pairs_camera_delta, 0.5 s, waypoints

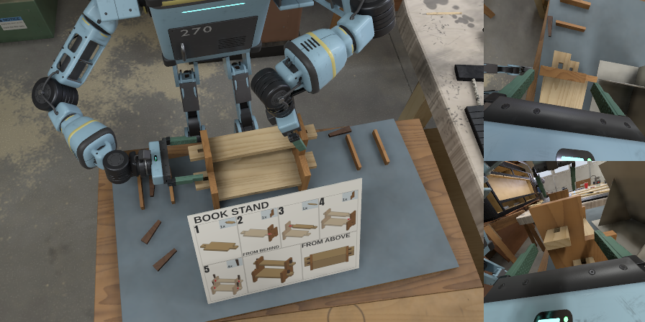R -127 -7 1206, 98 -11 18, 19 86 -47, 110. L 144 -89 1165, 38 36 85, 18 87 -45, 110. Base. Camera 1227, 0 -47 -88

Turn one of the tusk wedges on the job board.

R: position x=-97 y=+80 z=-1 rotation rx=+5.3 ry=-14.8 rz=+30.1 grip=-14 | L: position x=+88 y=-3 z=+8 rotation rx=+10.4 ry=-3.0 rz=+31.1 grip=-14 | base forward=+0 left=+0 turn_left=+0.0
